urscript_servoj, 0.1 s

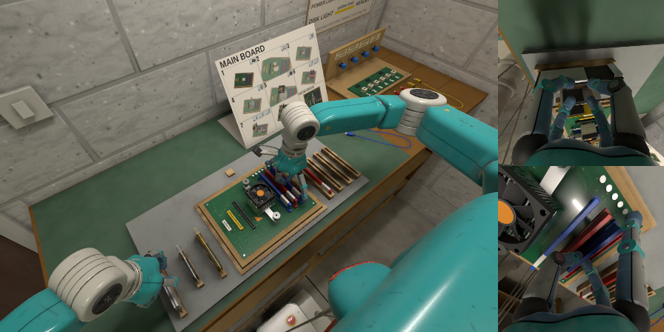R joints 64 43 -60 105 -103 93 -20, 430 -147 936, 0 6 -100, 2 -100 -6, 0, tips 0 -6 122, 81 0 120, 0 7 122, -76 0 122. L joints 65 76 -69 129 -99 65 113, 386 243 963, 17 -23 -96, 71 70 -4, 29, tips 0 21 123, 21 0 123, 0 -21 123, -21 0 123. Torso joints 480. Base. Camera 158 162 1521, 51 -35 -79, -58 -81 -2
servoj([1.1137, 0.7499, -1.0453, 1.8385, -1.8009, 1.6199, -0.3568]) # right
rq_move(255) # right
set_thumb([0.000, -0.006, 0.122]) # right
set_index([0.081, 0.000, 0.120]) # right
set_middle([0.000, 0.007, 0.122]) # right
set_ring([-0.076, 0.000, 0.122]) # right
servoj([1.1353, 1.3333, -1.2084, 2.2565, -1.7235, 1.1358, 1.9797]) # left
rq_move(196) # left
set_thumb([0.000, 0.021, 0.123]) # left
set_index([0.021, 0.000, 0.123]) # left
set_middle([0.000, -0.021, 0.123]) # left
set_ring([-0.021, 0.000, 0.123]) # left
set_torso([0.480])
set_base([0.000, 0.000, 0.0000])

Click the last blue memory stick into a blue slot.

servoj([1.1142, 0.7530, -1.0433, 1.8423, -1.7985, 1.6224, -0.3546]) # right
set_thumb([0.000, 0.013, 0.109]) # right
set_index([0.084, 0.000, 0.118]) # right
set_middle([0.000, -0.019, 0.101]) # right
servoj([1.1357, 1.3337, -1.2082, 2.2575, -1.7239, 1.1360, 1.9807]) # left
set_index([0.021, 0.000, 0.124]) # left
set_middle([0.000, -0.022, 0.123]) # left
